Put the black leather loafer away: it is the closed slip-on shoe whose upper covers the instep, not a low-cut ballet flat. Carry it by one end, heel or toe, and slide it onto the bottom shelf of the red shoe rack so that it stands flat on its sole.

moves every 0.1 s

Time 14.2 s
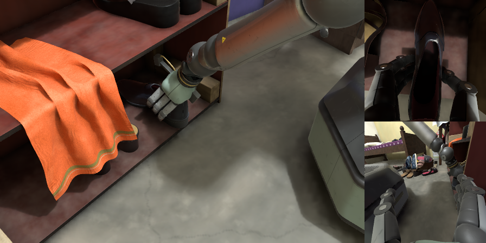C544 R577626474453507412412505547126t500425645i523574647m500574647r477574647e642547493 L488667445458584533563500578046t500536644i523472646m500473646r477469646e556555376

hold
hold
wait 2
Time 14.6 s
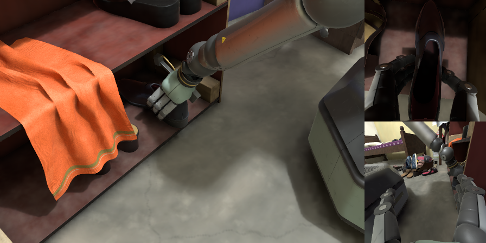C544 R577626474453507412412505547126t500425645i523574647m500574647r477574647e642547493 L488667445458584533563500578046t500536644i523472646m500473646r477469647e556555376

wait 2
L500498500500500500500
hold
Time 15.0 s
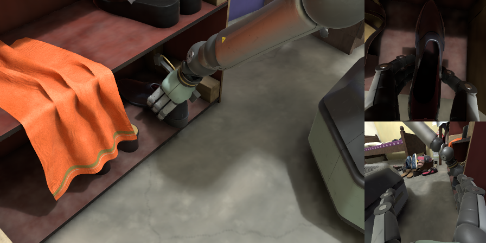C544 R577626474453507412412505547126t500425645i523574647m500574647r477574647e642547493 L488666445458584533563500578046t500536644i523472646m500473646r477469647e556555376

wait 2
L501499499t500475494i500514497m500514497r500513497
Lt500488498i500507499m500506499r500506499
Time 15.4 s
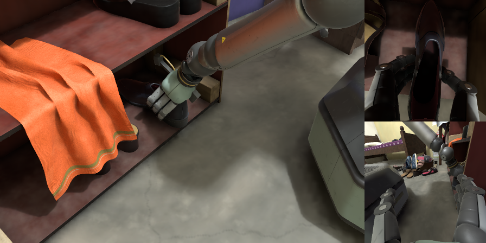C544 R577626474453507412412505547126t500425645i523574647m500574647r477574647e642547494 L488666445458584534563500578046t500536644i523472646m500473646r477469647e556555376

Lt500501500i500500501m500501500r500500501
Li500499500m500499500r500499500
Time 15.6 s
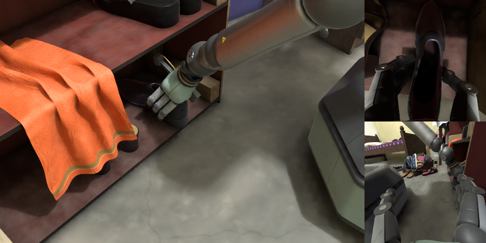C544 R577626474453507412412505547126t500425645i523574647m500574647r477574647e642547494 L488666445458584534563500578049t500539644i523471647m500472647r477467647e556555376

hold
Lt500499499i500499499r500500499
Lt500500499i500499500m500499500r500499500
Lt500503500i500494500m500494500r500494500
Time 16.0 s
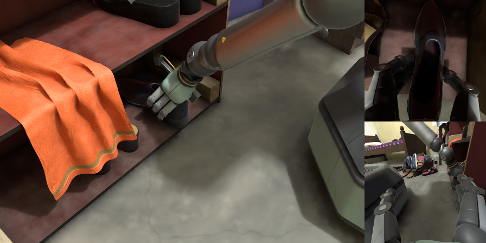C544 R577626474453507412412505547126t500425645i523574647m500574647r477574647e642547493 L488666445458584533563500578053t500541644i523469646m500470647r477466647e556555376

Lt500507501i500486500m500485500r500489500
L500499500t500512501i500485500m500483500r500487500
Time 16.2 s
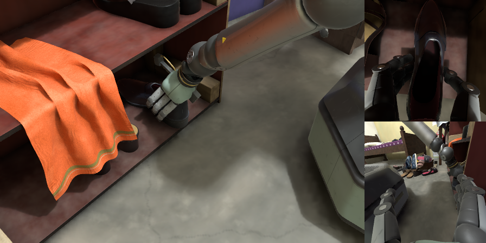C544 R577626474453507412412505547126t500425645i523574647m500574647r477574647e642547493 L489667445458584533563500578061t500543644i523464647m500465647r477461647e556555376

Lm500488500r500491500
Lt500505501r500496500
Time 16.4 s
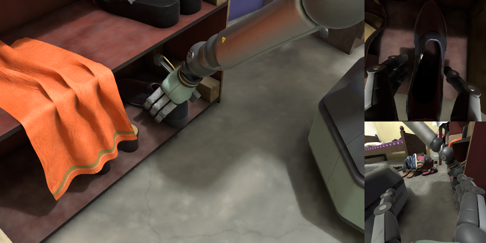C544 R577626474453507412412505547126t500425645i523574647m500574647r477574647e642547493 L488667445458584533563500578078t500550645i523455647m500455647r477454647e556555376

Lt500500501
L505497495t500497500
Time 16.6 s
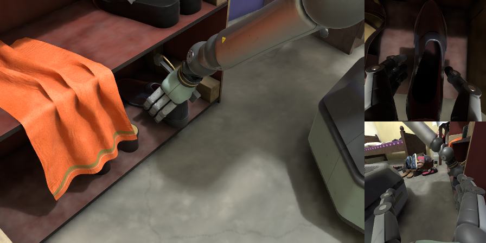C544 R577626474453507412412505547126t500425645i523574647m500574647r477574647e642547493 L488667445458584533563500578081t500551645i523453646m500453647r477453647e556555376

L512493488
L521487479
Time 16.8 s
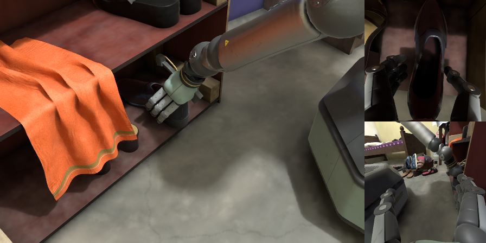C544 R577626474453507412412505547126t500425645i523574647m500574647r477574647e642547493 L491665443458585533563500578079t500549645i523453646m500453647r477453647e558557370

L526479475500500500500
L531475472e514504440
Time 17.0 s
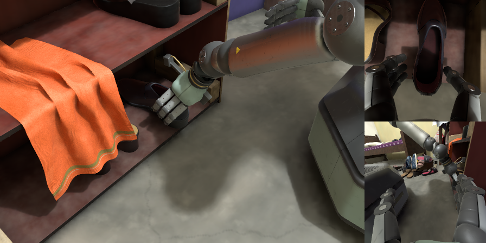C544 R577626474453507412412505547126t500425645i523574647m500574647r477574647e642547493 L496661437458585533563500578078t500549645i523453646m500453647r477453647e561560356

L534472470e513498441
L535472469e514494445
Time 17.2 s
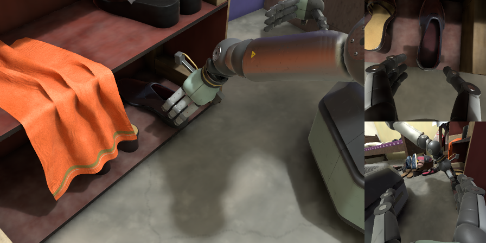C544 R577626474453507412412505547126t500425645i523574647m500574647r477574647e642547493 L504655431458585533563500578078t500549645i523453646m500453647r477453647e564559343

L533473470e513492451
L529476474e511490458
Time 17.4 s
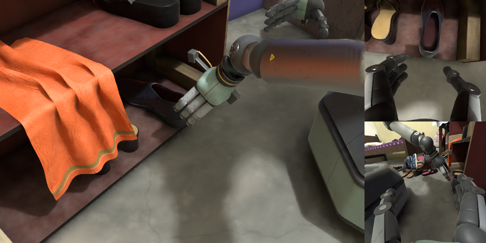C544 R577626474453507412412505547126t500425645i523574647m500574647r477574647e642547493 L511650424458585533563500578078t500548645i523453646m500453647r477453647e567557332

L524480478e508490468
L519485483e506491476
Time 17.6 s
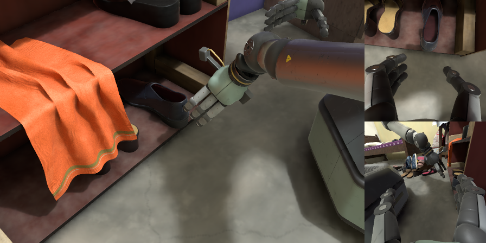C544 R577626474453507412412505547126t500425645i523574647m500574647r477574647e642547493 L516645420458585533563500578078t500548645i523453646m500453647r477453647e569555325

L514489488
L509493493
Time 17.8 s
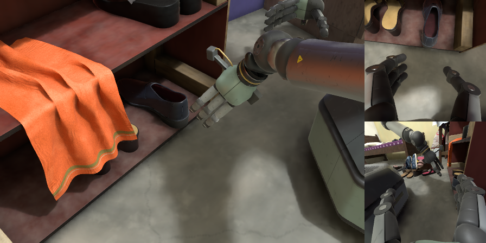C544 R577626474453507412412505547126t500425645i523574647m500574647r477574647e642547493 L520643417458585533563500578078t500548645i523453646m500453647r477453647e570554321

hold
hold
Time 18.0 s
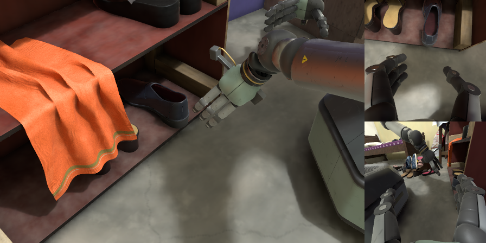C544 R577626474453507412412505547126t500425645i523574647m500574647r477574647e642547493 L520642416458585533563500578078t500548645i523453646m500453647r477453647e570553320

hold
L500499500
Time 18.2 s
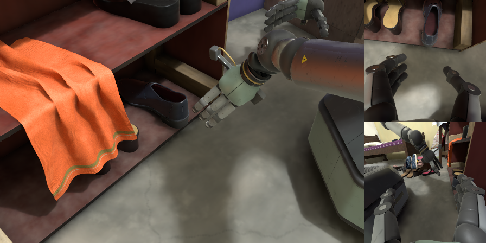C544 R577626474453507412412505547126t500425645i523574647m500574647r477574647e642547493 L520642416458585533563500578078t500548645i523453646m500453647r477453647e570553320

hold
hold
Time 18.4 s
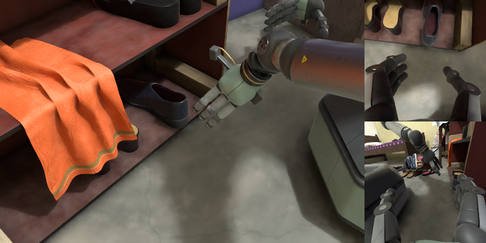C544 R577626474453507412412505547126t500425645i523574647m500574647r477574647e642547493 L520642416458585533563500578078t500548645i523453646m500453647r477453647e570553320

hold
hold
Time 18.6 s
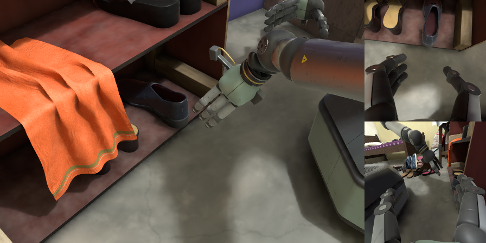C544 R577626474453507412412505547126t500425645i523574647m500574647r477574647e642547493 L520642416458585533563500578078t500548645i523453646m500453647r477453647e570553320

hold
hold
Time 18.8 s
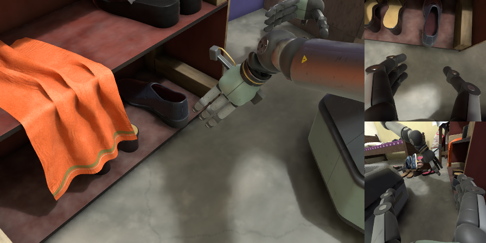C544 R577626474453507412412505547126t500425645i523574647m500574647r477574647e642547493 L520642416458585533563500578078t500548645i523453646m500453647r477453647e570553320

done
